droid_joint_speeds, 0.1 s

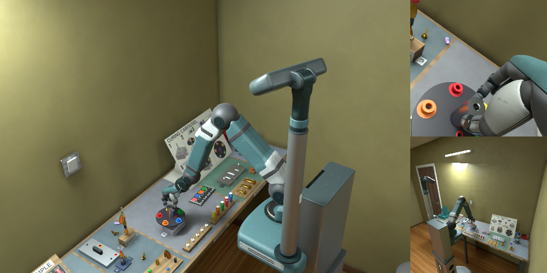R joints -10 38 120 -16 12, 570 110 124, 0 12 -99, 100 1 0, 12, tips 15 28 124, 16 64 125, 6 45 63. Torso joints 718. Base. Camera -490 1045 1317, 57 -65 -51, -77 -64 -4

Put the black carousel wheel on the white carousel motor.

[0.04, 0.05, 0.14, -0.32, 0.67, 1.00, 0.000, 0.000, 0.000, 0.000, 0.000, 0.000, 0.000, 0.000, 0.000, 0.000, 0.000, 0.000, 0.00]
